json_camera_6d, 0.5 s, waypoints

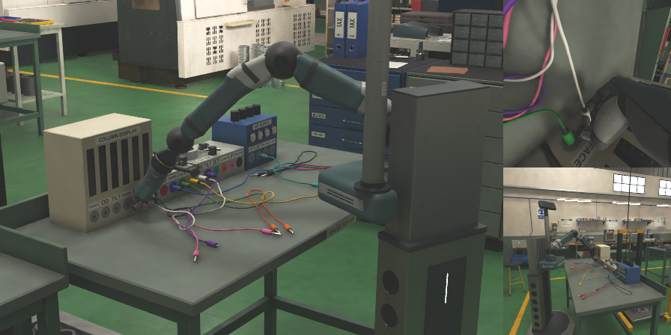R -314 102 2244, -33 48 81, -55 60 -58, 3, tips 16 33 107, 18 57 108, 7 45 62. Base. Camera 767, 0 -96 -28
{"arm": {"position": [-0.314, 0.102, 2.244], "rotation": [0.765, 0.640, -0.066, -0.553, 0.601, -0.577], "gripper": 0.003, "thumb": [0.016, 0.033, 0.107], "index": [0.018, 0.057, 0.108], "middle": [0.007, 0.045, 0.062]}, "base": [0.000, 0.000, 0.000]}

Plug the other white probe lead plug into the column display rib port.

{"arm": {"position": [-0.326, 0.097, 2.254], "rotation": [0.762, 0.646, -0.052, -0.553, 0.606, -0.571], "gripper": 0.000, "thumb": [0.018, 0.054, 0.093], "index": [0.024, 0.033, 0.088], "middle": [0.007, 0.045, 0.063]}, "base": [0.000, 0.000, 0.000]}
